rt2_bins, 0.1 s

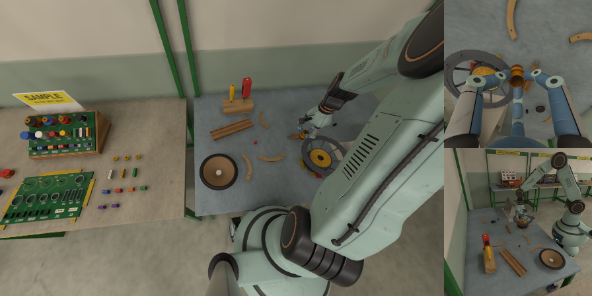R 394 -230 181, 0 0 -100, 96 -27 0, 25, tips 0 -22 146, 16 9 147, -18 10 146. Base. Camera 34 203 751, 48 -5 -87, -10 -99 0

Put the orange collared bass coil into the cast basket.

0 117 115 133 128 128 128 238 128 128 128 128 128 128 128 128 128 128 128 128
